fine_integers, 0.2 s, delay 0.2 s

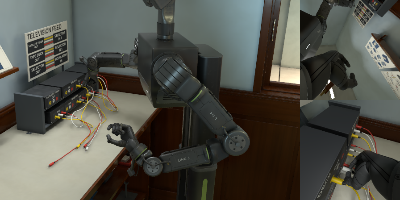R 311 -774 139, 58 3 -82, -51 -76 -39, 2, tips 15 27 91, 15 47 92, 6 37 57, -8 35 50, -18 34 46. L 286 155 291, 91 3 41, 17 89 -43, 11, tips 14 -23 91, 14 -56 92, 6 -37 63, -8 -34 56, -18 -33 50. Base. Camera 421 1407 892, -21 -91 -36, -98 21 3
31135,-77364,13917,-26220,9448,-8126,185,1465,2748,9084,1542,4683,9187,570,3703,5656,-811,3468,5046,-1830,3418,4564,28629,15500,29114,-3009,11207,-4116,1063,1431,-2308,9072,1432,-5568,9207,555,-3692,6255,-833,-3387,5566,-1799,-3302,5024,0,0,0

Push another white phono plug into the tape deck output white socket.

31479,-77653,13899,-26226,9452,-8127,0,1547,3080,8956,1574,4356,9006,568,3708,5674,-815,3464,5053,-1813,3419,4570,28613,15489,29122,-3006,11196,-4118,1058,1442,-2247,9066,1431,-5548,9198,555,-3695,6267,-850,-3409,5488,-1736,-3309,4965,2,-1,5
